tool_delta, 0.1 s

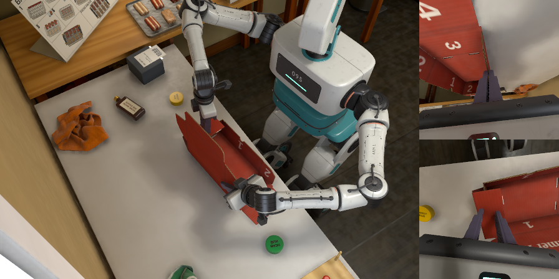R -59 1298 906, -2 100 0, 29 0 -96, 31. L 10 1313 676, -43 70 57, -80 1 -60, 2. Base. Camera 1388, -3 84 55, 100 3 0

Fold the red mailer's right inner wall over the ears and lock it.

R497491521507500500499 L505501503501502500498 B500500500
